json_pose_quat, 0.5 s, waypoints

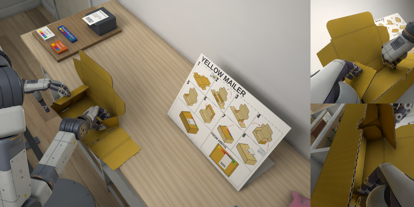R 353 -82 886, 57 -18 -80, 32 95 2, 0, tips 13 34 123, 21 46 124, 3 46 125, -12 47 121, -26 48 109. L 247 89 941, 33 -47 -82, -86 20 -47, 94, tips 15 8 124, 21 -102 125, 4 -101 125, -13 -101 122, -28 -99 105. Base. Camera 72 -798 1907, 38 51 -77, 80 -60 0
{"right": {"position": [0.353, -0.082, 0.886], "rotation": [0.312, 0.158, 0.936, -0.041], "gripper": 0.000, "thumb": [0.013, 0.034, 0.123], "index": [0.021, 0.046, 0.124], "middle": [0.003, 0.046, 0.125], "ring": [-0.012, 0.047, 0.121], "little": [-0.026, 0.048, 0.109]}, "left": {"position": [0.247, 0.089, 0.941], "rotation": [0.001, 0.557, -0.774, 0.302], "gripper": 0.094, "thumb": [0.015, 0.008, 0.124], "index": [0.021, -0.102, 0.125], "middle": [0.004, -0.101, 0.125], "ring": [-0.013, -0.101, 0.122], "little": [-0.028, -0.099, 0.105]}, "base": [0.000, 0.000, 0.000]}

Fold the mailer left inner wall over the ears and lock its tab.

{"right": {"position": [0.353, -0.083, 0.883], "rotation": [0.309, 0.160, 0.937, -0.043], "thumb": [0.017, 0.071, 0.104], "index": [0.018, 0.025, 0.112], "middle": [0.005, 0.033, 0.116], "ring": [-0.011, 0.043, 0.120], "little": [-0.027, 0.048, 0.109]}, "left": {"position": [0.256, 0.091, 0.932], "rotation": [0.003, 0.530, -0.758, 0.380], "gripper": 0.091, "thumb": [0.015, 0.007, 0.125], "index": [0.021, -0.099, 0.126], "middle": [0.004, -0.100, 0.125], "ring": [-0.013, -0.100, 0.122], "little": [-0.028, -0.101, 0.105]}}
